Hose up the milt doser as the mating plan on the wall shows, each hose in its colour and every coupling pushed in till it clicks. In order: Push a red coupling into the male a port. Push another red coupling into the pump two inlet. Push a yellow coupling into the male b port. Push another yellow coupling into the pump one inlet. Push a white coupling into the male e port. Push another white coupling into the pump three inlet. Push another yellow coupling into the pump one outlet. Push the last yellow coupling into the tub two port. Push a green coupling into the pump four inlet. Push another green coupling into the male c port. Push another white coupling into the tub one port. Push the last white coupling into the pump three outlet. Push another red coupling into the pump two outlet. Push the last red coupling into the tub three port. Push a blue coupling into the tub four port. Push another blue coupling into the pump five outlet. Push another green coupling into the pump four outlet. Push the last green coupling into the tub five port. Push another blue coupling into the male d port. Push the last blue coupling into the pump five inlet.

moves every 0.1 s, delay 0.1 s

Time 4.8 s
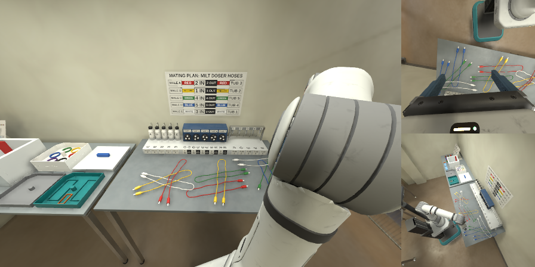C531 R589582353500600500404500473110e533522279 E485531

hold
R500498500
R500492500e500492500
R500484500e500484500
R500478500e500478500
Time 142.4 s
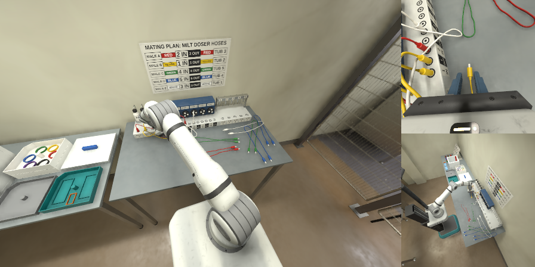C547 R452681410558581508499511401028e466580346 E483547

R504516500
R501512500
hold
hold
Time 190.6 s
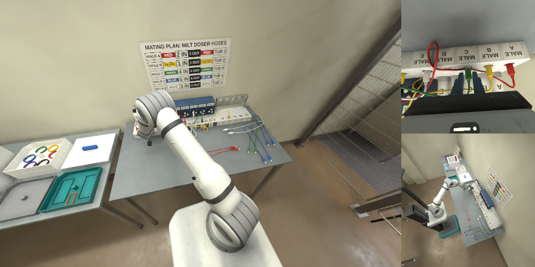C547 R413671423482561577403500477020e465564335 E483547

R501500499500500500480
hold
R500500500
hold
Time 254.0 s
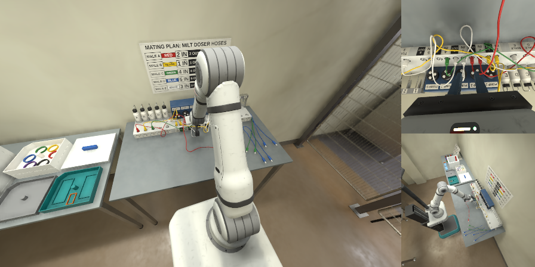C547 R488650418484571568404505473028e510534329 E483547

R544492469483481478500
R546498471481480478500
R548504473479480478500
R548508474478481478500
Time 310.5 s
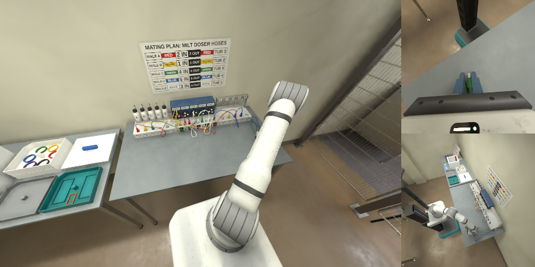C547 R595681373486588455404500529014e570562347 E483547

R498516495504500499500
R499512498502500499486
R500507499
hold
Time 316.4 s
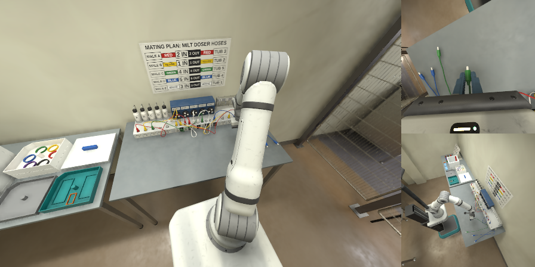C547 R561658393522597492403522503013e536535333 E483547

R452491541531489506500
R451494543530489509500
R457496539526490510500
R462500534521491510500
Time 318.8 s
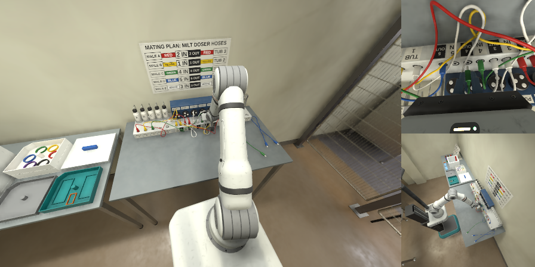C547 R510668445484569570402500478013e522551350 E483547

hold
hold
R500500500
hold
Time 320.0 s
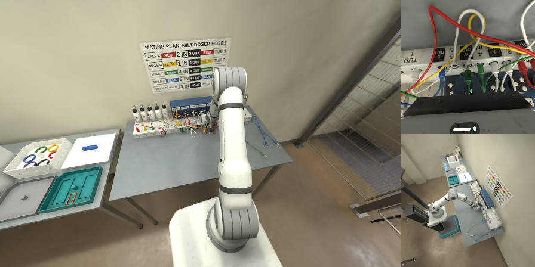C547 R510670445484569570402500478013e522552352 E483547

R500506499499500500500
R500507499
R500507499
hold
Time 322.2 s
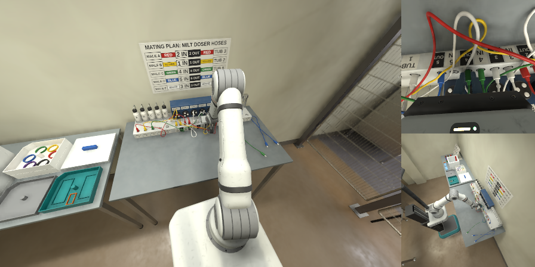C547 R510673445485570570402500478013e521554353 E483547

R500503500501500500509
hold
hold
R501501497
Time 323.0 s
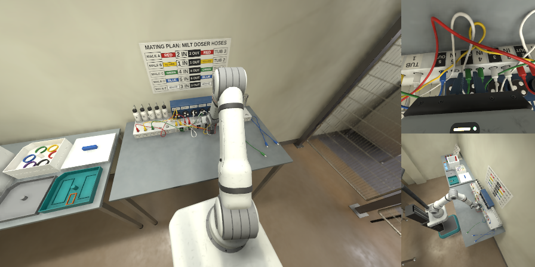C547 R511670442484569571402500478022e522551350 E483547

R519454465500502497500
R528459462498502494500
R538469461492499487500
R544479462485496479500
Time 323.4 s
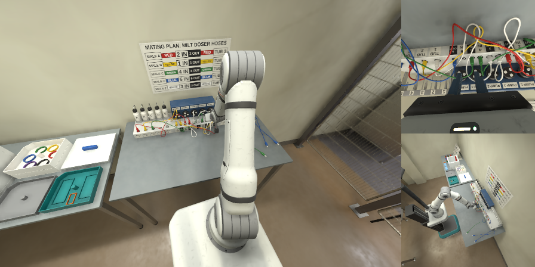C547 R518653428488569571402504480028e525535334 E483547

R549489465480493476500
R551496466477492476500
R553501468474493478500
R554503469472494479500
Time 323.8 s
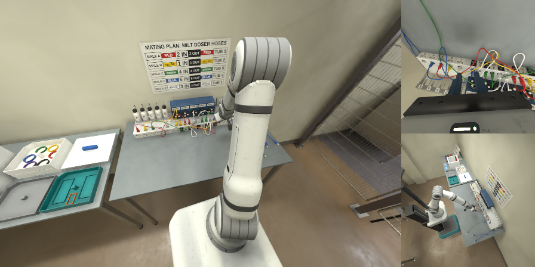C547 R537647413506585552409527467028e529527321 E483547

R553507470471494481500
R552511471470495482500
R551514472469496483500
R549515474468496485500
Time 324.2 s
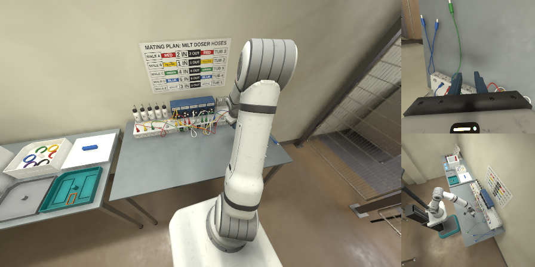C547 R558649401528594518422533447028e533529324 E483547

R546517476467496486500
R545520477467497488500
R546526477468500490500
R547531477471502492500
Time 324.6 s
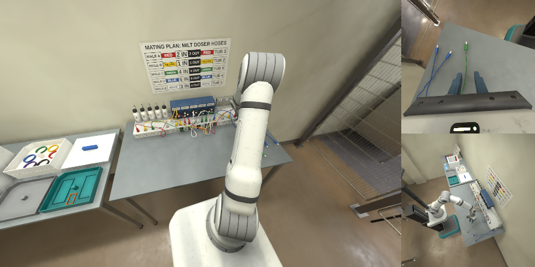C547 R575655392544588483430522432028e538540339 E483547

R541536480479504495500
R532537485488505498500
R519532490494504500500
R509523495496502500500
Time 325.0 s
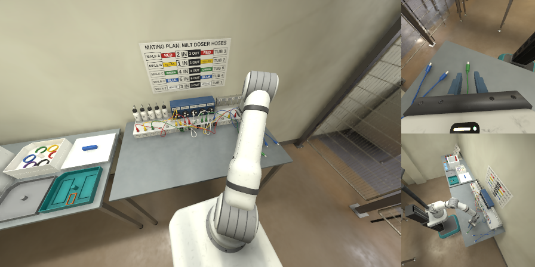C547 R593668384550573453429504430028e548557352 E483547

R503512499
hold
hold
hold
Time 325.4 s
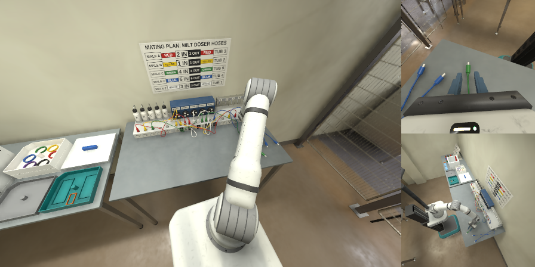C547 R597676382548570448427500432028e550563356 E483547

hold
R504502495500502500500
R509505490500504500500
R513511486500507501500
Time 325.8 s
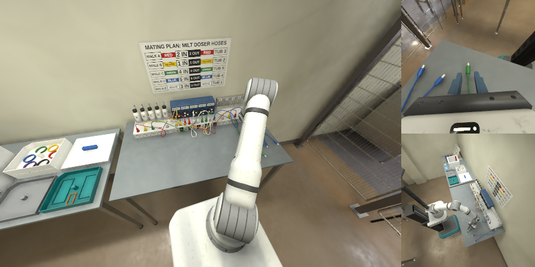C547 R598677381548571447426501433028e551563356 E483547

R513516486500508501500
R510519489500506500500
R506519494
R502516498
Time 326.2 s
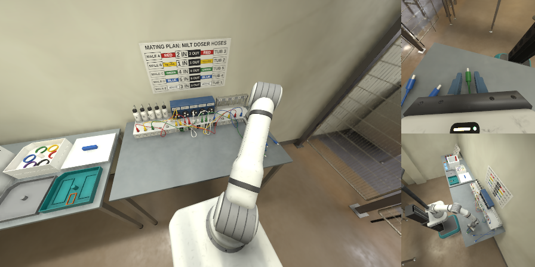C547 R602683376542571443420500440028e556567356 E483547

R501511499
R500506500
hold
hold
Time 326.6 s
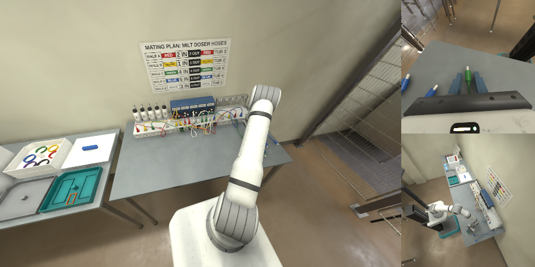C547 R603687376542571443420500440028e558570358 E483547

R500502500501501500472
hold
hold
hold
R502502501
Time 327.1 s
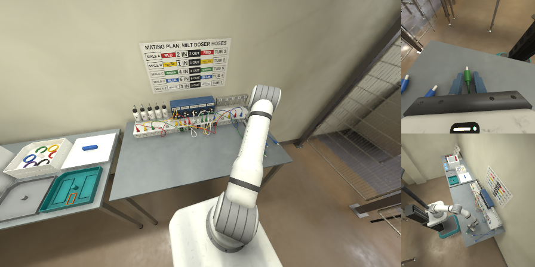C547 R602687376542571443419500441020e558570358 E483547

hold
hold
hold
R502489502502499499500
R502476505505500499500
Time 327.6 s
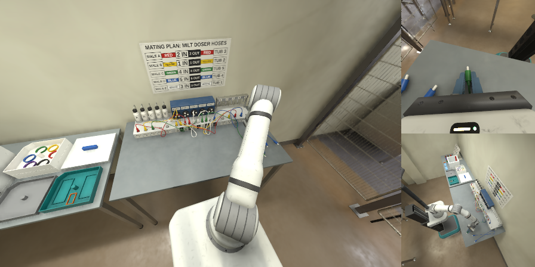C547 R602687376542571443419500441014e558570358 E483547

R500463513511503504500
R498458522517507510500
R498464528521510515500
R498473531524511519500
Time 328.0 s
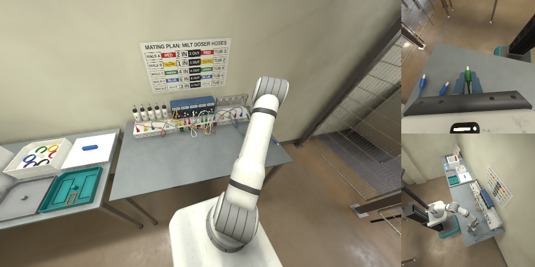C547 R602676379538578450418504443014e557558350 E483547

R498479535526510520500
R498481539528509520500
R497483542529509518500
R496485547530508517500
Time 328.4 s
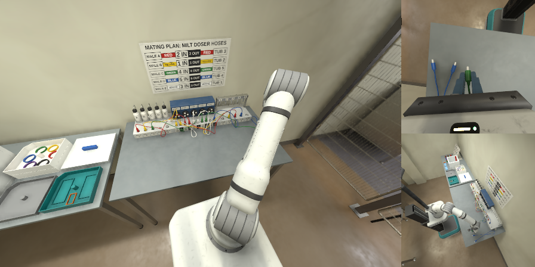C547 R601664395506598481409498458014e562550341 E483547

R496487552531508516500
R496489556532508514500
R495491562533510511500
R494493567532511509500
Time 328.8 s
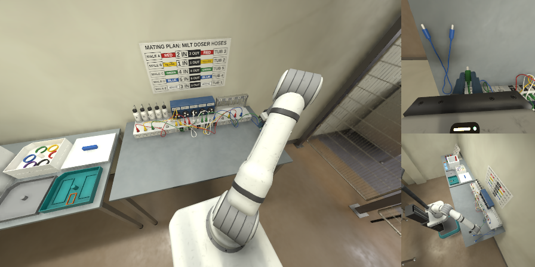C547 R600659413486597519406493466014e566549338 E483547

R493497570529511506500
R493502570525510503500
R492508566518506500500
R491513560512501498500
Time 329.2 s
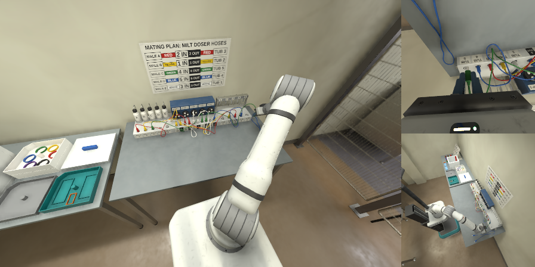C547 R597657444483577562402495479014e567556344 E483547

R492516546507498498500
R494518530504498498500
R496516514502498499500
R498514505
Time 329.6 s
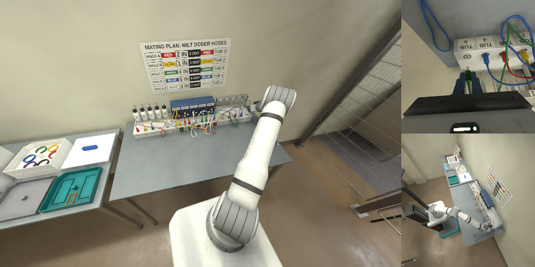C547 R594663463485570570402500479014e567570353 E483547

R500509501
R500506499
R499503499
hold
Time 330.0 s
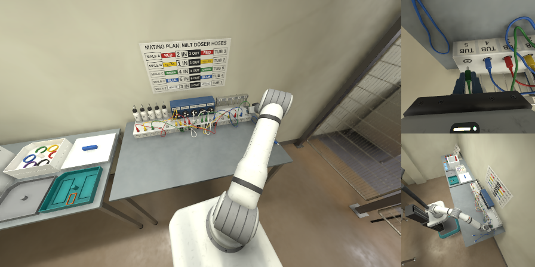C547 R594667464484569571403500478014e567573355 E483547

hold
R500500500
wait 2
R500504501
R500507501
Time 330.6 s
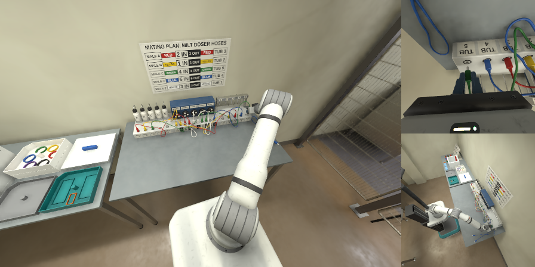C547 R594667464484569570403500478014e567573355 E483547

R500508501
R500506500
R500506499
R500507500
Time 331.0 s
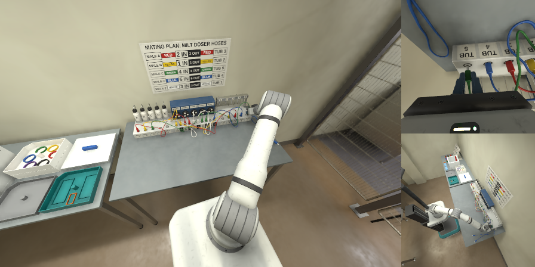C547 R594670465484569570403500478014e568575356 E483547

R500507500
R500506499499500500500
R500506499
hold
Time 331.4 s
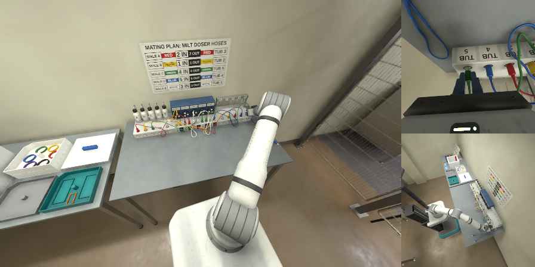C547 R594672465484569571403500478014e568577357 E483547

hold
hold
R500506499
R500509499498500500500
R500512499
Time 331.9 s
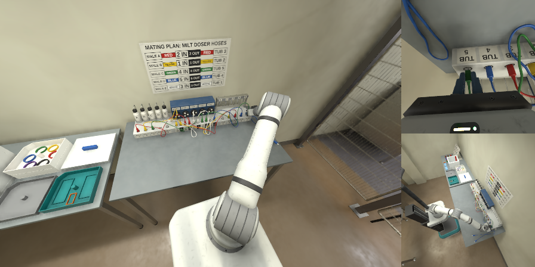C547 R594672465484569571403500478014e568577357 E483547

R500514499497500501500
R500515499
hold
R500511498
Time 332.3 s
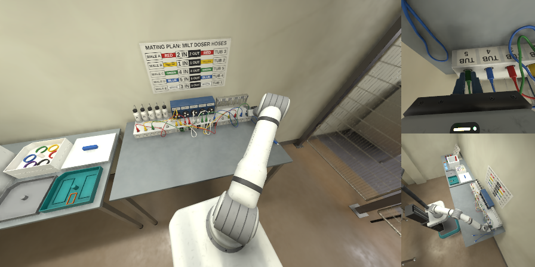C547 R594674465483569570403499477014e569579358 E483547

hold
hold
R500504499499501499500
R500498500500501499500
R500496500
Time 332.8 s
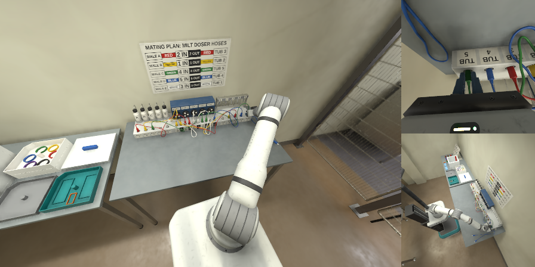C547 R594674465484569571403500478014e569578357 E483547

hold
hold
R500499500
R500501500501499500510
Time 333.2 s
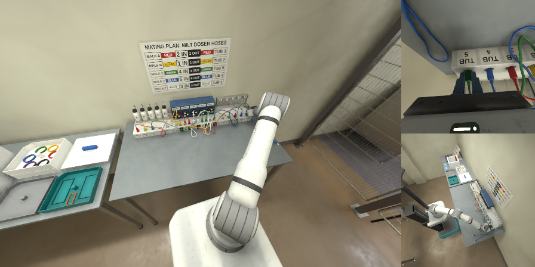C547 R593674464484570570402500478014e568577357 E483547

R500502500501500500508
hold
R500502500500500500500
R501499498
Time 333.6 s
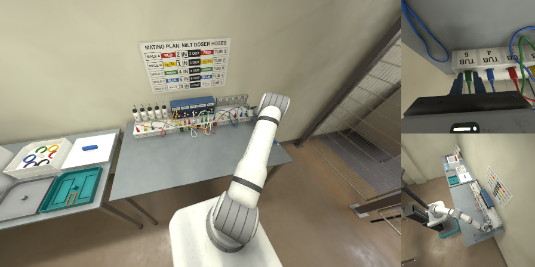C547 R594674465484569571402500478023e568578357 E483547

R503491490
R504481481500500500506
R506467471500501500500
R508459463499502501500
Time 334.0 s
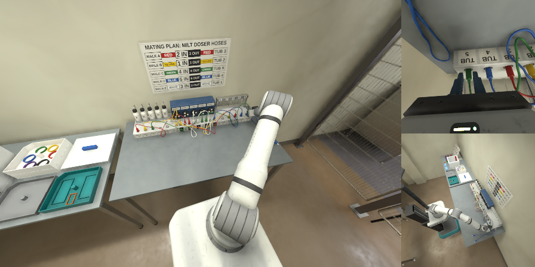C547 R595671461484569571402500478022e568573354 E483547

R511461455494498505500
R513469450489491510500
R515482451481486511500
R515493453473485509500
